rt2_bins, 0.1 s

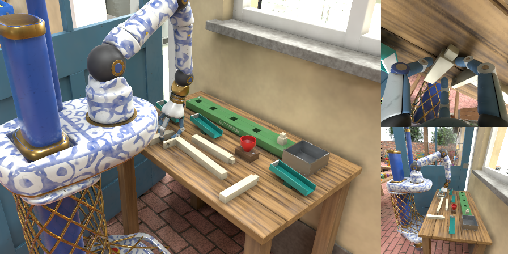R 350 111 24, -32 8 -94, -5 -100 -7, 52, tips 0 -34 146, 29 17 146, -30 17 147. Base. Camera -445 -968 800, 57 66 -48, 76 -65 1

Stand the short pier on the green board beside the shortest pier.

0 128 128 128 128 128 128 177 128 129 128 127 127 128 129 128 128 128 128 128
